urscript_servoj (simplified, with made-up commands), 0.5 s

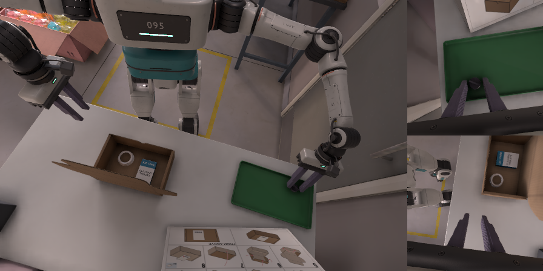R joints 130 65 -113 127 -66 85 -15, 347 -235 962, 3 13 -99, 96 -28 -1, 30. L joints 101 68 -118 68 -68 54 -26, 573 512 825, 38 -14 -91, -34 -94 1, 39. Torso joints 289. Base. Camera 682 66 1548, -40 13 -91, 5 99 12
right: servoj([2.2654, 1.1369, -1.9656, 2.2118, -1.1590, 1.4755, -0.2620])
right: rq_move(195)
left: servoj([1.7697, 1.1794, -2.0531, 1.1914, -1.1942, 0.9441, -0.4530])
left: rq_move(178)
set_torso([0.289])
set_base([0.000, 0.000, 0.0000])

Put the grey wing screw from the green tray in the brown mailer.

left: servoj([1.7597, 1.1788, -2.0523, 1.1935, -1.1985, 0.9278, -0.4462])
left: rq_move(190)
